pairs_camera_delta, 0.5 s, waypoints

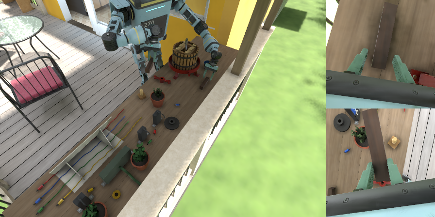R -85 -363 1378, -10 89 45, -97 -18 15, 29. L 397 -276 1665, -27 87 42, -85 -42 33, 56. Base. Camera 1168, 0 -63 -78

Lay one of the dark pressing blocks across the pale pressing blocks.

R: position x=+0 y=+0 z=+0 rotation rx=-0.1 ry=+0.0 rz=+0.0 grip=-29 | L: position x=-4 y=+10 z=+5 rotation rx=+0.0 ry=+0.1 rz=-0.1 grip=-40
